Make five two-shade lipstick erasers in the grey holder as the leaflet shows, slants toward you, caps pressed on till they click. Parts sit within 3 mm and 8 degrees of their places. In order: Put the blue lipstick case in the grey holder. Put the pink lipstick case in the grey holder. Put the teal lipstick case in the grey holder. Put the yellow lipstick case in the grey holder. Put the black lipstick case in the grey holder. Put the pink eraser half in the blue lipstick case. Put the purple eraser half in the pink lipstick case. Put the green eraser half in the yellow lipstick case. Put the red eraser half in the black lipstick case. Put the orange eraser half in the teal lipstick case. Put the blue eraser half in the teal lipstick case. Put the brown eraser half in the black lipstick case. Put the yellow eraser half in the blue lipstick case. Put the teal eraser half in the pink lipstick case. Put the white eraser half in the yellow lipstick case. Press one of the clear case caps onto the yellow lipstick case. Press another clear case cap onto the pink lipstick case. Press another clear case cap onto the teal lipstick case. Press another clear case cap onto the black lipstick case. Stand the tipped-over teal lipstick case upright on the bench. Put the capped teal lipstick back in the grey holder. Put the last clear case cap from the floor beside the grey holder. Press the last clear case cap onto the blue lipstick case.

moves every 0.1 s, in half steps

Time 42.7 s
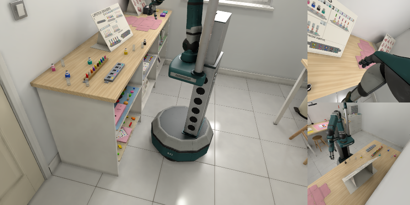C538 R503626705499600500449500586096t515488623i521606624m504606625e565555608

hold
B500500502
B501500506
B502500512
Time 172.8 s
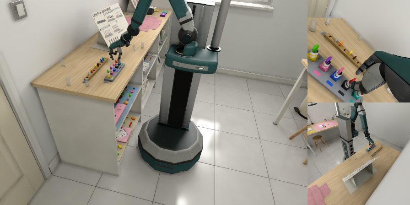C538 R442659570497600501402497522012t515527625i515566626m507544573e514530558

R428474461492498502500
R418492454490500501500
R413500451488502500500
R413500451487502501500
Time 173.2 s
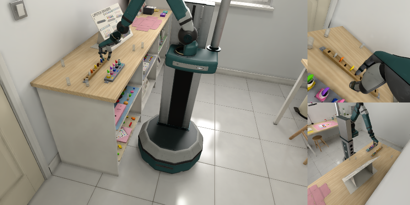C538 R426656561497600494402499522012t515527625i515566626m507544574e508533555

R416500450489502502500
R419504452490502501500
R437520462492502502500
R457536475494502501500
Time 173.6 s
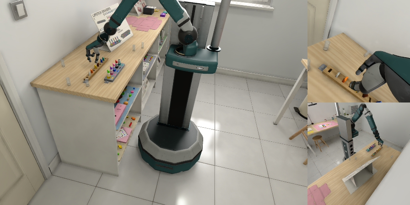C538 R409658552497599487403500523012t515528625i515566626m507544574e499540552

R480542487
R494540494
R501524498
hold
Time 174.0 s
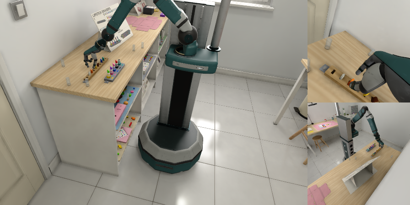C538 R406665550497599486403500523012t515528625i515566626m507544574e493545552

hold
hold
R500516500
R500530500
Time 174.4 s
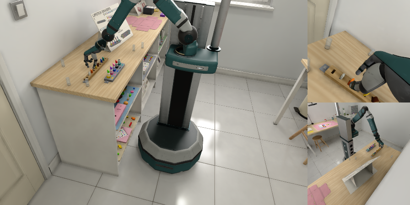C538 R407666550497599486403500524012t515528625i515566626m507544574e492546552

R500534500
R500528500
R500516500
R500506500
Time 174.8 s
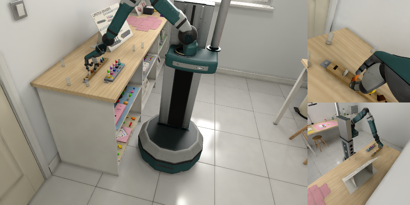C538 R406672550497599486403500524012t515528625i515566626m507544574e489549552

hold
Rt500506500i501493500
hold
Rt500506500i501493500
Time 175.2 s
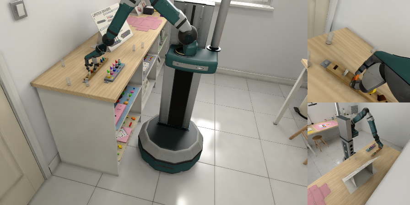C538 R407672550497599486403500524006t515531625i516562626m507544574e489549552

Rt500505500i501493500
Rt500505500i501493500
Rt500503499i500496499
R500498500t500504498i500495497m500500498
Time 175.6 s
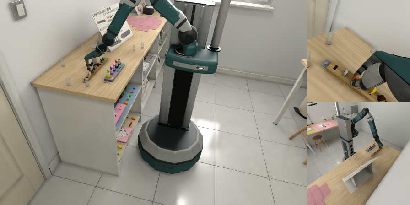C538 R406672550497599486403500524002t515534625i516558627m507544574e489549552

R500490500m500500497
R500478500i501496498
R502468501m500500497
R500458500
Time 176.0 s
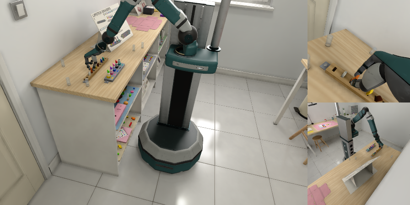C538 R407668550496599486403500524002t515534624i516557625m507544571e491547552

R500442500
R500432500m500500498
R500440500
R500458500
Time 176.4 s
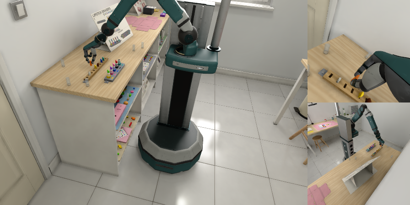C538 R407656550496599486403500524002t515534624i516558625m507544569e498540552

R498478499
hold
hold
hold
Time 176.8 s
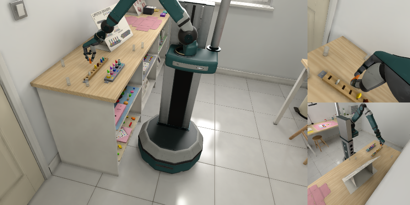C538 R406653550497599486403500524002t515534624i516558625m507544568e500539552

B496500500
B483500500
B467500500
B455500500
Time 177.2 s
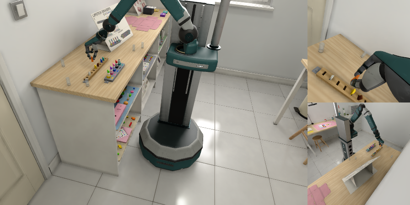C538 R409653559497599486403500524002t515534624i516558625m507544568e501539558

B451500500
B454500500
B465500500
B481500500
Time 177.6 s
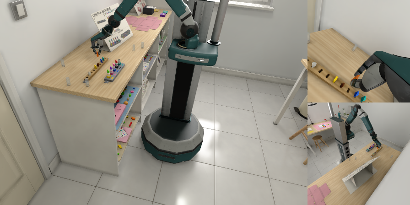C538 R413653576496599485403500524002t515534624i516558625m507544568e506539576

hold
hold
hold
Rt501505499i500497499
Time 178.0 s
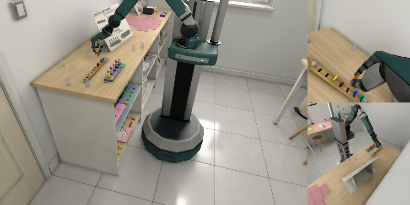C538 R413653576497599486403500523002t515534624i516558625m507544568e506539578

hold
hold
R517500504
R538498508
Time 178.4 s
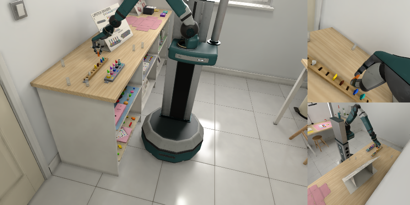C538 R415653577497599486403500524002t515534624i516558625m507544568e507539578

R565496511501500498500
R584498514502500497500
R593498518504502498500
R595498519
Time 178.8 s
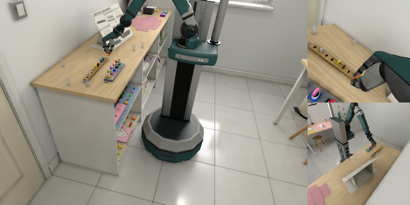C538 R433652580497599488403500524002t515534624i516558625m507544568e516532579

R585502517502502497500
R570508514502502497500
R546520510
R524528506
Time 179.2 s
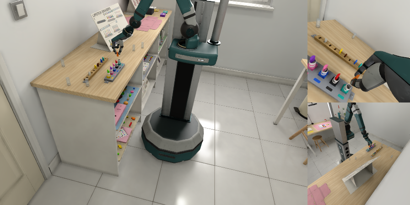C538 R446655582498599489403501526002t515534624i516558625m507544568e523529579

R511534502
R502530501
R500518500
R500506500
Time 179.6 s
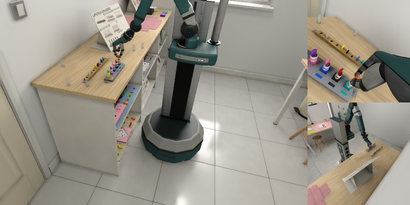C538 R446660582498599489403501526002t515534624i516558625m507544568e519531580

hold
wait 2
R502502501503498499500
R502506501503496499500
R500510500
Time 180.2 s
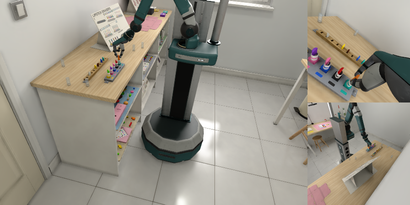C538 R447661583499599490403501524002t515534624i516558625m507544568e518531580

R498510499
R499510497
R501510498
R500512500
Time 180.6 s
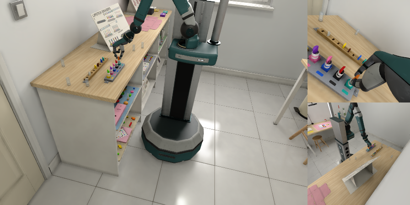C538 R446663582499599490403501524002t515534624i516558625m507544568e516532580

R500512500
R500510500
R500508500
hold
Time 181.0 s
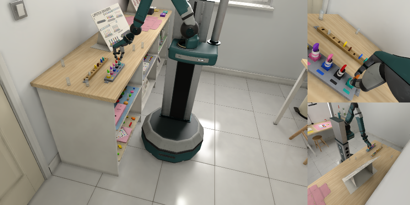C538 R446665582499599490403501524002t515534624i516558625m507544568e514534580

hold
hold
Rt500502500i500498500
Rt500499500i500499500
Rt500498500i500502500
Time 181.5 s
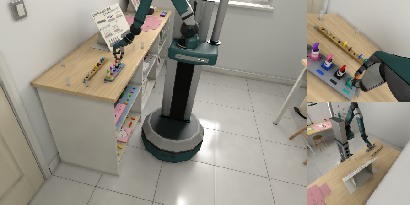C538 R446665582499599490403501524003t515533625i516559626m507544568e514534580

Rt500496500i499504500
R500500500t500494500i499508500m500500502
Rt500495500
Rt500497500i500504500
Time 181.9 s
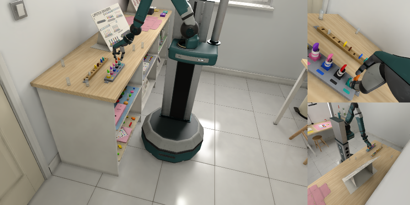C538 R446665582499599490403501524012t515528624i515566626m507544570e514534580

Rm499500502
Rm499500502
hold
Rm500500502
hold
R500490500m500500502
R500474500
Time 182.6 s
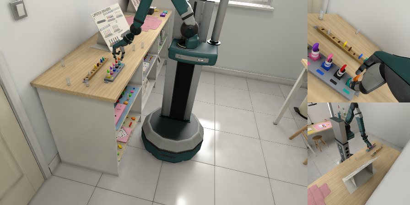C538 R446664582499599490403501524012t515527624i515566626m506544573e515533580

R486460503
R461454506
R434464510
R415484514499502502500
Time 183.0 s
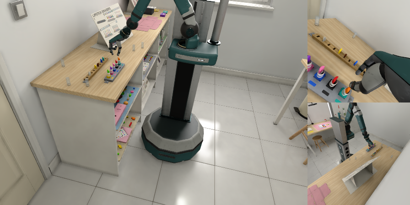C538 R441657583499599490403501524012t515527624i515566626m506544574e518531580

R405498515
R405500515
R419510512
R442528508
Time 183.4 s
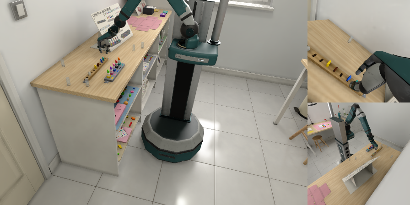C538 R420657586499599490403501525012t515527624i515566626m506544574e507538581

R468542505
R486544503
R499532502
R502514501
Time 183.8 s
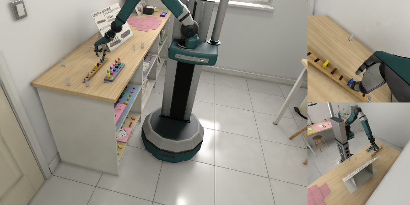C538 R415664587498599490403501525012t515527624i515566626m506544574e501544582

hold
R500500500
hold
R501508498
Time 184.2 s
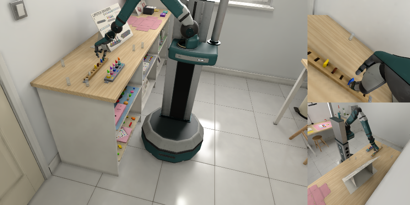C538 R415665587498599490403500525012t515527624i515566626m506544574e500545582

R501520498502498501500
R500530500
R500532500
R500524500
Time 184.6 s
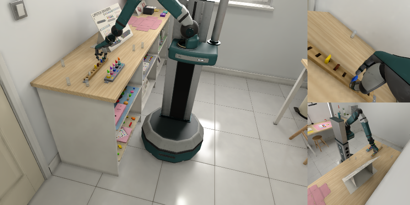C538 R415671587498600491403500524012t515527624i515566626m506544574e497548583

hold
hold
Rt500505500i500494500
hold
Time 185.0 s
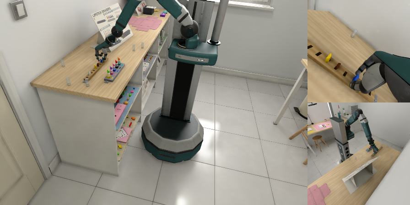C538 R415672587498600491403500524009t515529625i515564626m506544574e497548583

Rt500505500i500493500
Rt500505500i501493500
Rt500505500i501493500
Rt500501500i501497499
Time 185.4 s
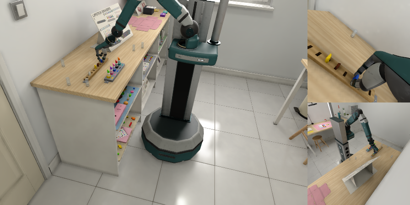C538 R415672587497600491403500524003t515533625i516558627m506544574e497548583

Rt500504498i501494497m500499498
Rm500500497
Rt501507498i501493498
R500490500m500500497
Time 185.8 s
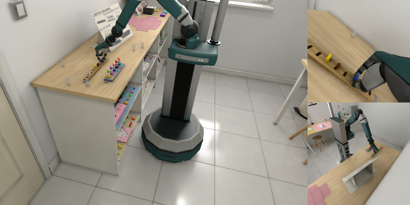C538 R415672587498600491403500524003t515533624i516557626m506544571e497548583

R500478500
R500466500
R500458500
R500442500m500500498
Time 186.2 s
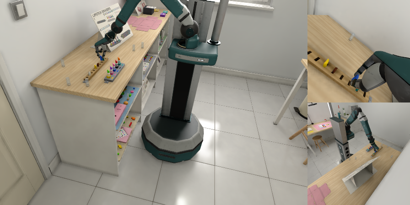C538 R415664587497600491403500524002t515533624i516557626m506544570e500545582

R501432498501498498500
R503442499
R500460500500500500500
R500480500
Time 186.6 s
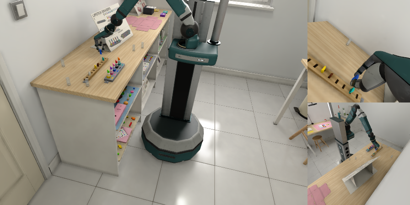C538 R415653587497600491403500524002t515533624i516557626m506544568e507539581

hold
hold
hold
R522500500
R548498495498502499500
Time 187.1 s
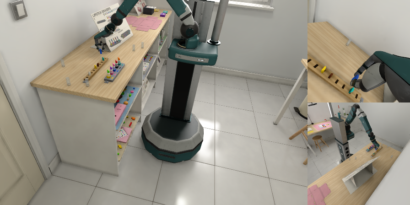C538 R417653587498600491403500524002t515533624i516557626m506544568e508538581

R578494493
R600496493498504499500
R604498494497504501500
R597502494497504501500
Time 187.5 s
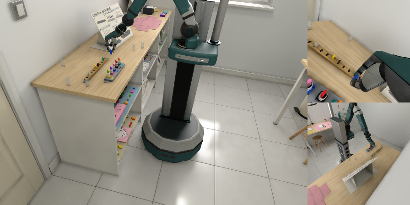C538 R436652586497599490404500526002t515533624i516557626m506544568e520530580

R571516493
R540528497
R517536499499500497500
R504534500
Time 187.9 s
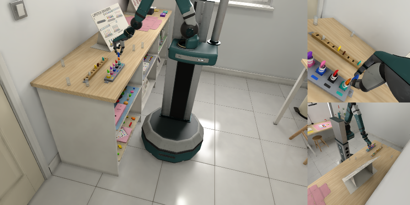C538 R447657585497599489404500527002t515533624i516557626m506544568e522529580

R502522501
R500508500
hold
hold
R500500500
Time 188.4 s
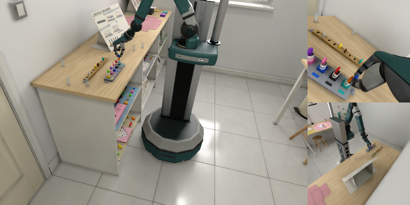C538 R447660585497599489404500527002t515533624i516557626m506544568e519531581

R501502498499502502500
R499502497498504503500
R499506497
R500510500
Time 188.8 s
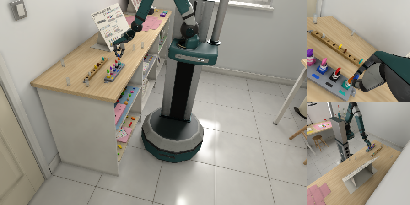C538 R447660584496599488404499529002t515533624i516557626m506544568e519531581

R500512500
R500512500
R500510500
R500510500
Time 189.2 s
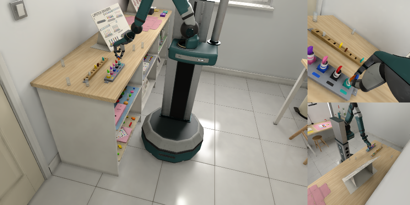C538 R447663584496599488404499529002t515533624i516557626m506544568e516532581

R500510500
R500510500
R500508500
hold
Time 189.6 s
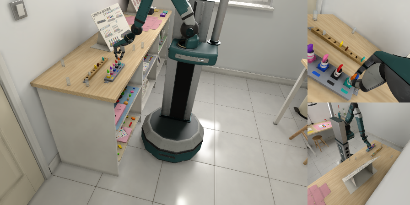C538 R447665584496599488404499529002t515533624i516557626m506544568e515533581

hold
Rt501505499i500496499
Rt500502500i500499500
Rt500499500i500501500
Rt500496500i500503500
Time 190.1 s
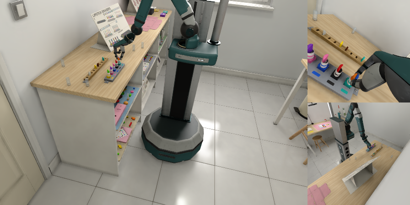C538 R447665584496599488404499529003t515533625i516558626m506544568e515533581

Rt500494500i500505500
R500500500t500493499i499509499m500500502
Rt500497500i499507500m500499503
Rt500500499i499504500m500500505
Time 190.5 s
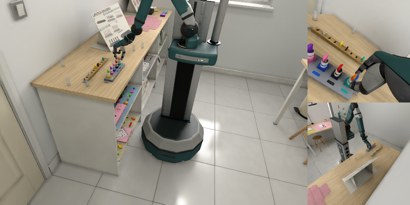C538 R447665584496599488404499529013t515526624i515565625m506544570e514533581

Rt500502500m500499503
Rm500500502
R500496500m500500502
R500480500
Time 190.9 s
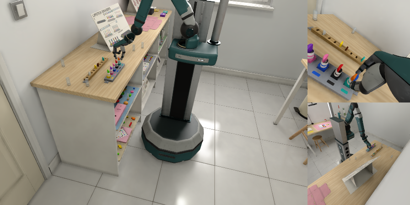C538 R447665584496599488404499529012t515528624i515567626m506543573e515533581

R495462497
R469456489497498501500
R435462479
R411480471496498500500
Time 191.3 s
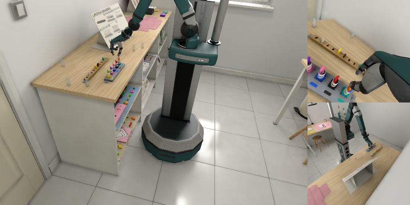C538 R440657582495599487404499528011t515528624i515567626m506543574e518531580

R404494469494498501500
R403498466494498501500
R405502467496498502500
R422518473496500502500
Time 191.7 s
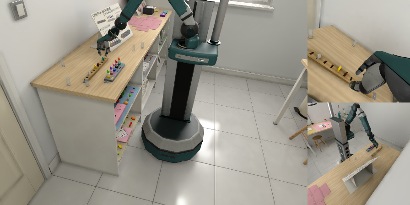C538 R420656575496598483404501527011t515528624i515567626m506543574e508538578

R445536481496500502500
R472544489
R491542496
R500526500
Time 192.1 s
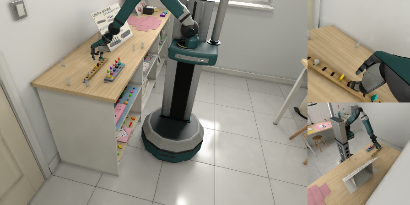C538 R412664573495598482404501527011t515528624i515567626m506543574e499545577

hold
hold
hold
R500514500
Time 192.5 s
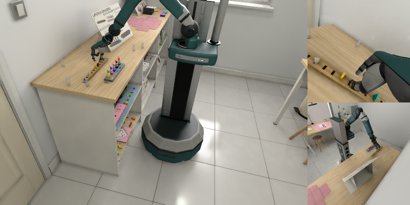C538 R412665573495598482404500527011t515528624i515567626m506543574e499546577

R501528498
R501534498500498500500
R500528500
R500516500
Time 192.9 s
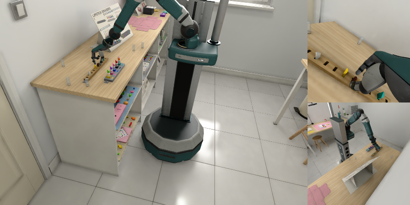C538 R412671573495598482403500526011t515528624i515567626m506543574e496549577

R500506500500500500500
hold
Rt500504500i501493499
hold
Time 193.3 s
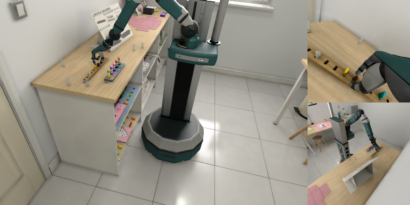C538 R412672573495598482403500526008t515530624i516563626m506543574e495550577

Rt500504500
Rt500504500i500496500
Ri500497500
Rt500504500i500496500
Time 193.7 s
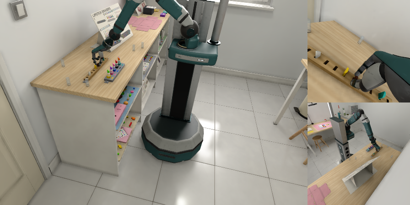C538 R412672573495598482403500526003t515533624i516559625m506543574e495550577

Rt500501500i500499500
Rt500503499i500497499m500500498
R500498500m500500497
R500490500t500505499i501495499m500500497
